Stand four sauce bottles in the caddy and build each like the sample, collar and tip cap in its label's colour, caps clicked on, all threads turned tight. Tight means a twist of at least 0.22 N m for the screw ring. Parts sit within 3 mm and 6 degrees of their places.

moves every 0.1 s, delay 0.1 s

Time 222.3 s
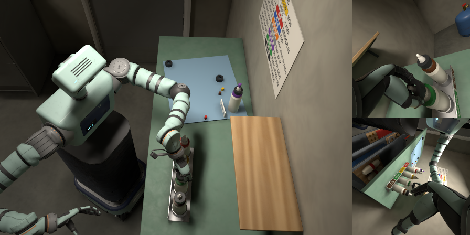C557 R424768306576553462544500590081t513490603i518589604m503590605e317760327 L508781358500600500435500576037t513489605i520440605m505439605e507755447

L499504501
L500504502
L500504502t499484498
L500503502
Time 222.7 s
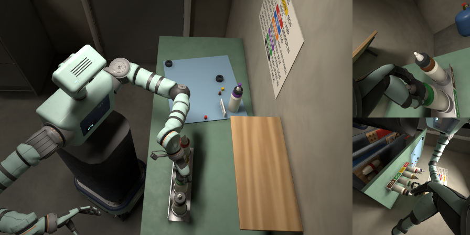C557 R424768306576553462544500590081t513490603i518589604m503590605e317760327 L508783358500600500435500576037t512489605i520440605m505439605e507757448

L499502501
L499502501
L499502502
hold
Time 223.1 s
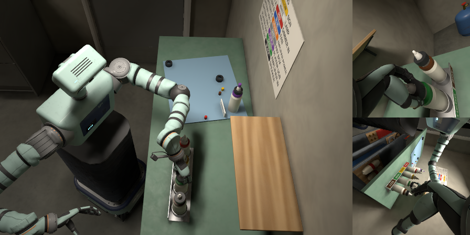C557 R424768306576553462544500590081t513490603i518589604m503590605e317760327 L508784358500600500435500576037t512489605i520440605m505439605e507758448

L500500501t502482497i499508499m500509497
Lt502480496i499509498m500510497
Lt502478496i498510498m500511497
hold
Lt501489499i499505499m500506499
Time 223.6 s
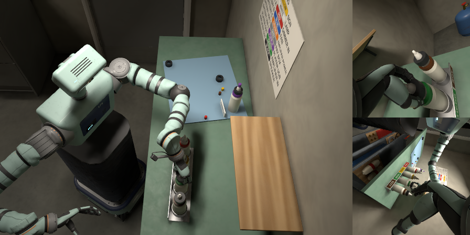C557 R424768306576553462544500590081t513490603i518589604m503590605e317760327 L508785358500600500435500576039t512490605i520439605m505438605e507758448

Lt500501500i501500500m499500500
Li501499500m500499500
Lt500501500i500498500m500498500
Lt500501500i500498500m500498500
Lt500502500i500497500m500497500
Lt501508500i500489500m500491500
Li500488500m500490500
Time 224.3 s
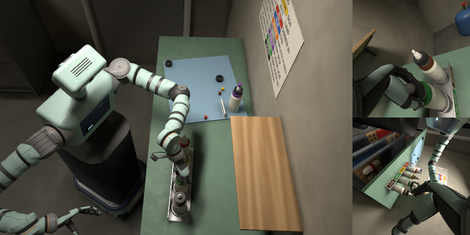C557 R424768306576553462544500590081t513490603i518589604m503590605e317760327 L508785358500600500435500576044t512492605i521436605m505435606e507758448

Lt501504500
Lt500499500
Lt500498500
hold
L500498502
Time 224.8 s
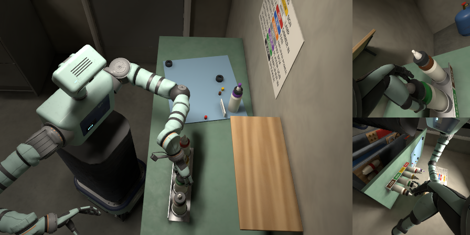C557 R424768306576553462544500590081t513490603i518589604m503590605e317760327 L508785358500600500435500576058t512496605i521425605m505426605e507758448

hold
L499492502
L499482502
L500472504500501500500
L502464507500504500500
